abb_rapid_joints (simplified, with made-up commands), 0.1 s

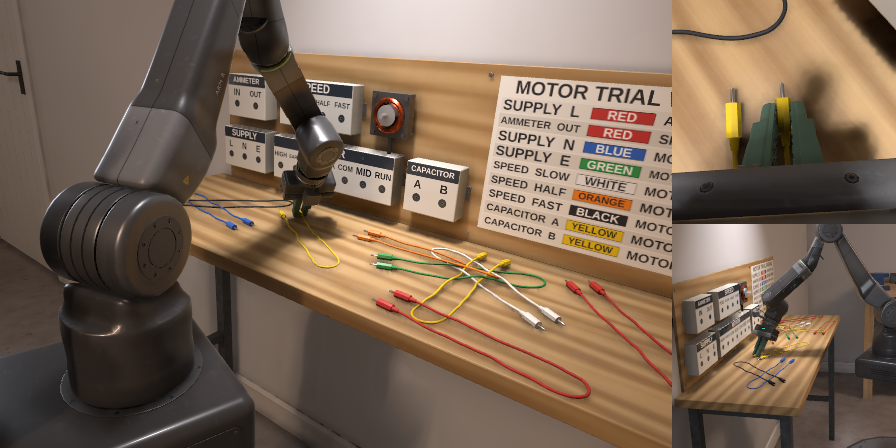R joints -34 43 86 48 31 -79, 511 354 836, 15 56 -81, 97 -26 0, 10. Torso joints 396. Base. Camera -32 -545 1187, 55 76 -34, 82 -57 5
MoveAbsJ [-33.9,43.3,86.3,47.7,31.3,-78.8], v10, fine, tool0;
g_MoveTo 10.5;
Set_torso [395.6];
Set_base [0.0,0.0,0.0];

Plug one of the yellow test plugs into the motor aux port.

MoveAbsJ [-33.9,43.4,86.3,47.8,31.2,-79.0], v10, fine, tool0;
g_MoveTo 0.0;
Set_base [0.0,-0.2,0.0];
